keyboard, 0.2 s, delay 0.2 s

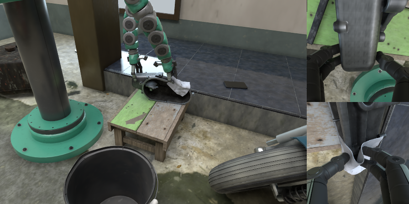R 132 539 1063, 35 89 29, 22 -38 90, 16, tips 0 -23 146, 12 13 147, -12 7 147. L -82 578 1147, 15 98 -11, -24 -7 -97, 54, tips 0 39 145, 12 -34 146, -12 -32 147. Camera 903, 2 55 83, 100 -3 0

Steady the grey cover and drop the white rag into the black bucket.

R> r2 w1 x7 thumb 0 3 -2 index 0 -4 0 middle 0 2 -1 L> x14
